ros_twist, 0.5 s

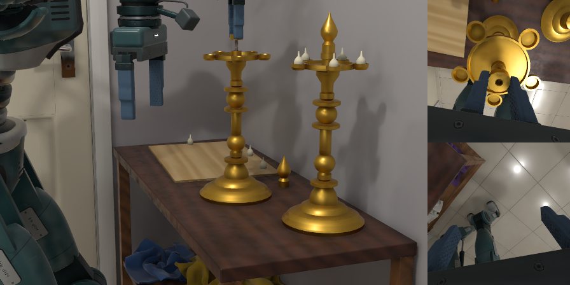R 301 -389 1020, 1 0 -100, -33 -94 -1, 110. L 493 100 1097, 0 -1 -100, 17 -98 1, 27. Base. Camera 341 -1462 1199, 6 97 -22, 100 -7 0

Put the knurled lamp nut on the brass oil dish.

right_twist: {linear: {x: 0.000, y: 0.000, z: 0.000}, angular: {x: 0.00, y: 0.00, z: 0.00}}
right_gripper: {position: 0.110}
left_twist: {linear: {x: 0.000, y: 0.000, z: -0.022}, angular: {x: 0.00, y: 0.00, z: 0.00}}
left_gripper: {position: 0.000}
cmd_vel: {linear: {x: 0.000, y: 0.000}, angular: {z: 0.000}}
